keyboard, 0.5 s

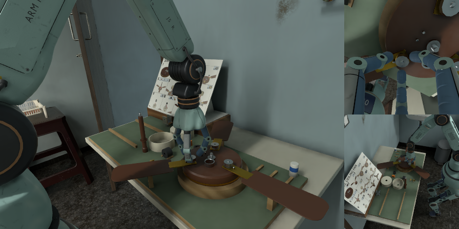R 29 335 556, -1 100 -1, 71 0 -70, 34, tips 0 -25 146, 22 12 146, -22 12 146. Base. Camera 1198, -3 35 94, 100 8 0

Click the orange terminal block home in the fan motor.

> d2 r7 w95 q11 x2 thumb 0 1 0
